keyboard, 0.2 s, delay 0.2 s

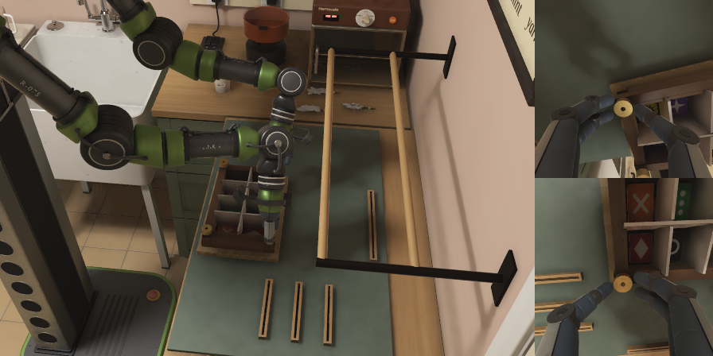R 14 999 857, 0 100 5, 7 -5 100, 28, tips 0 -24 145, 12 22 147, -12 22 147. L 40 1000 1093, 2 100 5, -44 5 -90, 26, tips 0 22 145, 12 -21 146, -12 -21 146. Base. Camera 1091, 0 69 72, 100 -1 0

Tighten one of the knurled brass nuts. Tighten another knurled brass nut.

R> q25 x1 L> s1 q25 z2
